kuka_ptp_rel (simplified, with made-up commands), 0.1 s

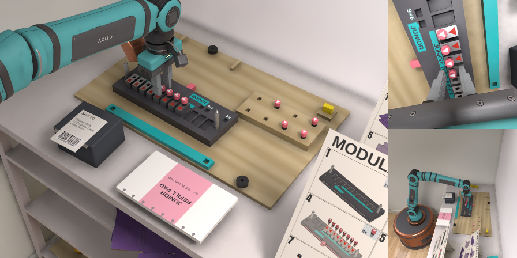R joints 5 13 91 0 76 -89, 784 -65 893, 0 0 -100, -99 10 0, 27. Camera -61 -721 1820, 59 39 -71, 55 -84 -1

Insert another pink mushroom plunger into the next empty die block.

PTP_REL {A1 0.00, A2 -0.11, A3 -0.68, A4 0.00, A5 0.79, A6 0.00}
